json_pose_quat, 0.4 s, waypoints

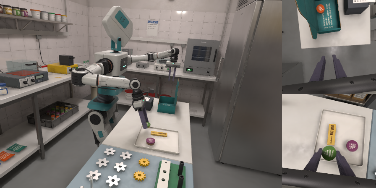R 428 -470 62, 33 1 -94, 2 -100 0, 50. L 549 205 195, 0 -9 -100, -100 -2 0, 27. Base. Camera 534 -1377 566, -15 93 -33, 98 19 7
{"right": {"position": [0.428, -0.470, 0.062], "rotation": [0.002, -0.986, -0.010, -0.166], "gripper": 0.050}, "left": {"position": [0.549, 0.205, 0.195], "rotation": [0.034, 0.715, -0.698, 0.032], "gripper": 0.027}, "base": [0.000, 0.000, 0.000]}

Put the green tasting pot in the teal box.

{"right": {"position": [0.461, -0.308, 0.083], "rotation": [0.002, -0.986, -0.010, -0.164], "gripper": 0.049}, "left": {"position": [0.549, 0.206, 0.194]}}
